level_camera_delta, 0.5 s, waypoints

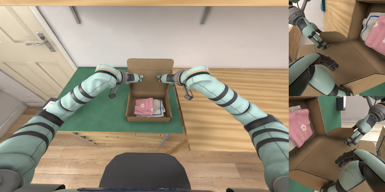R 117 371 386, 14 72 68, -98 0 20, 61, tips 15 4 105, 18 77 105, 3 77 105. L -61 372 391, -11 72 69, -99 0 -16, 61, tips 15 -4 105, 18 -77 105, 3 -78 105. Base. Camera 592, 0 80 60, 100 0 0

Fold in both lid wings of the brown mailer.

R532452468501476503501t498499500i500499500m500500500 L462452470498525498501t498501500i500500500m500500500 B500500500
